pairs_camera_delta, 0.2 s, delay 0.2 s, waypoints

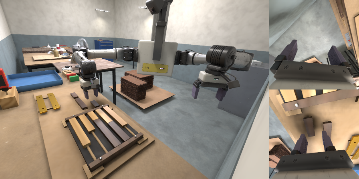R -265 35 735, -5 91 41, -75 24 -61, 46. L 318 27 530, -5 91 41, -99 -9 8, 94. Base. Camera 436, 5 -91 -41

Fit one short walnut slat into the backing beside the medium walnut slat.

R: position x=-90 y=-29 z=+53 rotation rx=-0.2 ry=+0.2 rz=-0.3 | L: position x=+0 y=+0 z=+0 | base forward=+0 left=+0 turn_left=+0.0
